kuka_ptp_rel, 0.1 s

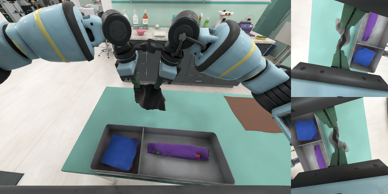R joints 110 24 -66 99 -95 97 -11, 508 -48 1077, 15 23 -96, 99 -11 13, 2. L joints 129 23 -92 92 104 -81 -27, 515 35 1076, 9 -20 -97, -99 11 -11, 2. Torso joints 435. Base. Head 0 46. Camera 179 0 1347, 70 0 -72, 0 -100 0

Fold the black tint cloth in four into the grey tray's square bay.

R: PTP_REL {A1 -0.01, A2 0.60, A3 0.12, A4 -1.85, A5 -0.04, A6 -0.12, A7 -2.41}
R: GRIP(3.0)
L: PTP_REL {A1 -0.22, A2 -2.33, A3 -0.14, A4 -3.49, A5 -0.30, A6 0.04, A7 -1.28}
L: GRIP(3.5)
